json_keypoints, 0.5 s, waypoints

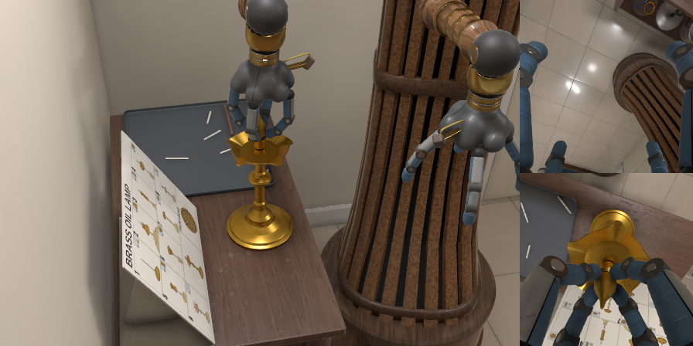R 434 -439 297, -5 -6 -100, 99 -15 -4, 24, tips 0 -23 177, 21 -1 177, 0 21 176, -22 -1 176. L 533 -13 289, 0 0 -100, 0 -100 0, 195, tips 0 110 179, 110 0 179, 0 -110 179, -110 0 179. Base. Camera 1589 -261 1134, -76 -12 -63, -15 99 0
{"right": {"points": [440.5, -431.9, 416.3, 412.4, -436.0, 297.7, 455.9, -442.5, 295.7], "thumb": [0.0, -23.1, 176.7], "index": [21.2, -1.3, 176.5], "middle": [0.1, 20.6, 176.0], "ring": [-22.3, -1.3, 176.3]}, "left": {"points": [533.2, -13.1, 409.3, 533.0, -120.5, 289.1, 533.0, 94.9, 289.6], "thumb": [0.0, 109.7, 178.9], "index": [109.8, 0.0, 178.8], "middle": [0.0, -109.8, 178.8], "ring": [-109.8, 0.0, 178.8]}, "base": [0.0, 0.0, 0.000]}

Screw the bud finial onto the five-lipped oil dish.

{"right": {"points": [444.2, -440.3, 415.2, 427.7, -426.7, 296.2, 441.4, -452.6, 295.0], "thumb": [-1.0, 0.9, 161.7], "index": [-7.0, -3.2, 159.5], "middle": [-1.0, -6.1, 159.1], "ring": [8.8, -1.8, 155.3]}, "left": {"points": [533.2, -13.2, 409.4, 533.0, -120.7, 289.2, 533.1, 94.7, 289.6]}}
